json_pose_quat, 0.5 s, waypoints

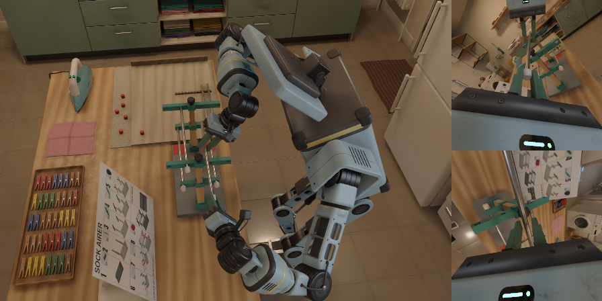R 466 76 343, 58 1 -82, 82 1 58, 21. L 464 287 341, 18 -98 -11, -58 -2 -82, 17. Base. Camera 532 995 1384, -9 -65 -76, -99 12 2
{"right": {"position": [0.466, 0.076, 0.343], "rotation": [0.211, 0.668, 0.680, 0.217], "gripper": 0.021}, "left": {"position": [0.464, 0.287, 0.341], "rotation": [0.140, 0.287, -0.687, 0.653], "gripper": 0.017}, "base": [0.000, 0.000, 0.000]}

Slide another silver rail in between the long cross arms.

{"right": {"position": [0.450, 0.046, 0.366]}, "left": {"position": [0.464, 0.330, 0.339], "rotation": [0.140, 0.287, -0.686, 0.653], "gripper": 0.000}}
